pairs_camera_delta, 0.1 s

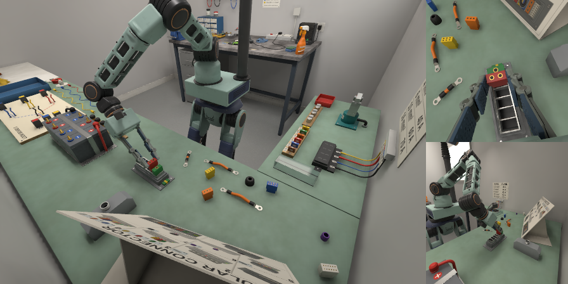R -228 60 685, 55 82 14, -61 52 -60, 34. Base. Camera 1406, -4 -78 -62

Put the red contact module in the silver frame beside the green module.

position x=+0 y=+4 z=+3 rotation rx=-0.1 ry=+0.0 rz=+0.1 grip=-11 | base forward=+0 left=+0 turn_left=+0.0
